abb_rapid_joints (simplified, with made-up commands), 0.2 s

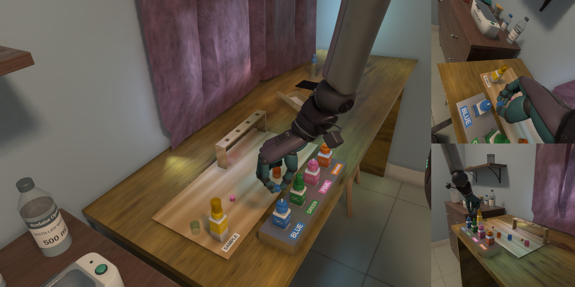R joints -26 40 -19 131 -44 -35 27, 421 122 139, -1 0 -100, 82 58 0, 7, tips 15 35 124, 24 58 126, 6 57 125, -10 42 56, -22 41 51. Torso joints 762. Base. Camera 157 647 635, 54 -65 -54, -81 -59 -9
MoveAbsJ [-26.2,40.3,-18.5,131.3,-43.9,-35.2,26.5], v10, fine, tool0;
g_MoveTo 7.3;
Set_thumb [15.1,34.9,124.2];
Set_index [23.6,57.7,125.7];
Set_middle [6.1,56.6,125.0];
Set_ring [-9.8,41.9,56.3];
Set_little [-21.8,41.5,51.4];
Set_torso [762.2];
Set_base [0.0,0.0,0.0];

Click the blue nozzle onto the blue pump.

MoveAbsJ [-37.2,39.3,-20.6,135.8,-21.1,-32.7,25.0], v300, fine, tool0;
g_MoveTo 0.0;
Set_thumb [16.1,42.3,122.1];
Set_index [23.0,53.5,124.1];
Set_middle [5.9,53.7,124.0];
Set_ring [-9.8,42.3,55.9];
Set_little [-21.2,40.6,52.1];
Set_base [0.1,-0.1,0.0];
